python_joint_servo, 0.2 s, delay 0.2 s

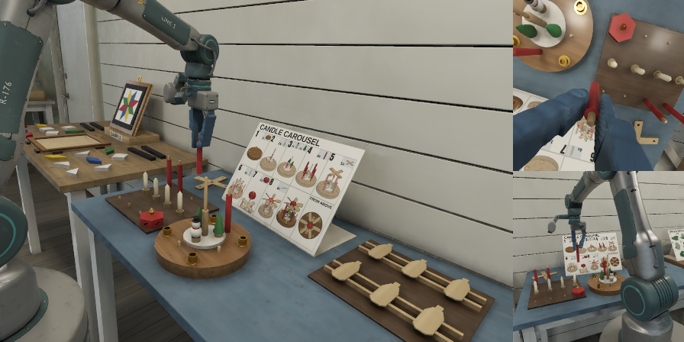R joints 3 15 94 0 70 14, 548 -29 230, 1 1 -100, 31 95 1, 14. Torso joints 59. Base. Camera -133 -573 442, 84 44 -31, 48 -87 7
arm.servo_j([0.060, 0.268, 1.638, 0.008, 1.220, 0.252])
arm.gripper.move(0.014)
torso.move(0.059)
base.move(0.000, 0.000, 0.000)

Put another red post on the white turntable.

arm.servo_j([0.265, 0.110, 1.715, 0.003, 1.312, 0.093])
arm.gripper.move(0.000)
